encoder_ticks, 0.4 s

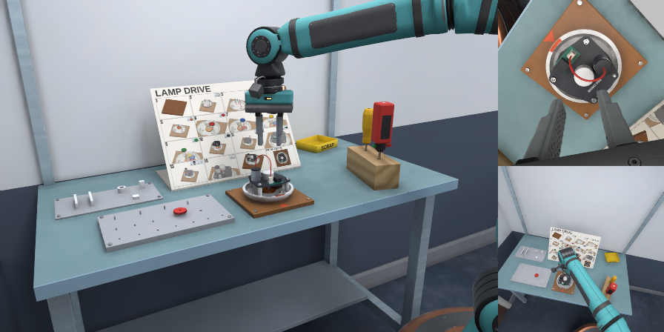R joints 9 -4 104 0 80 73, 612 -82 157, 0 0 -100, 99 14 0, 35. Base. Camera 369 840 410, 29 -90 -32, -95 -30 -3
2145,2006,3231,2051,2954,2884,35,0,0,2048

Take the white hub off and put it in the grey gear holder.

2147,2010,3237,2051,2944,3096,35,0,0,2048
